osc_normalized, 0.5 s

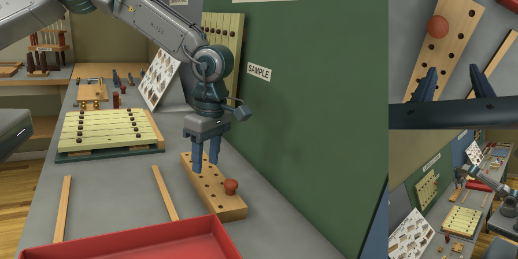R 679 -111 900, 0 0 -100, -74 -68 1, 48. Base. Camera 581 -662 1212, 11 92 -38, 99 -10 5

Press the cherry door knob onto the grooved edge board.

[0.300, -0.194, 0.015, 0.000, 0.000, 0.000, 0.12, 0.000, 0.000, 0.000]
